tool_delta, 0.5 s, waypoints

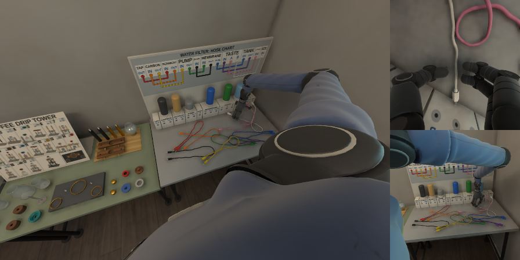R 380 890 850, 0 100 0, -60 0 -80, 25, tips 0 -24 158, 15 23 160, -15 23 160. Base. Head -34 52. Camera 905, 0 79 62, 100 0 0

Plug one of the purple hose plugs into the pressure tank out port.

R500501517500500500501t500500501i500501500m500500500 B500500500
